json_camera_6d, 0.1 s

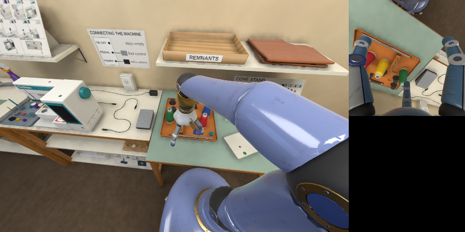R 43 68 560, 0 64 77, -99 -9 7, 142, tips 0 -82 147, 71 41 147, -71 41 147. Base. Camera 1486, 0 -64 -77
{"arm": {"position": [0.043, 0.068, 0.560], "rotation": [-0.113, 0.761, -0.639, -0.994, -0.087, 0.073], "gripper": 0.142, "thumb": [0.000, -0.082, 0.147], "index": [0.071, 0.041, 0.147], "middle": [-0.071, 0.041, 0.147]}, "base": [0.000, 0.000, 0.000]}

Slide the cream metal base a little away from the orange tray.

{"arm": {"position": [0.043, 0.074, 0.568], "rotation": [-0.113, 0.761, -0.639, -0.994, -0.086, 0.072], "gripper": 0.142, "thumb": [0.000, -0.082, 0.147], "index": [0.071, 0.041, 0.147], "middle": [-0.071, 0.041, 0.147]}, "base": [0.000, 0.000, 0.000]}
